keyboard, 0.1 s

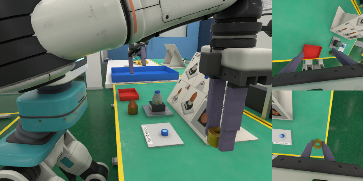R 155 181 288, 0 100 0, 8 0 -100, 39. L 6 178 1058, 6 84 -54, 54 -48 -69, 128. Base. Camera 1139, 0 29 96, 100 1 0

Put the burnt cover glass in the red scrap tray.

R> x14 L> d5 f3 s15 k2 e1 j1
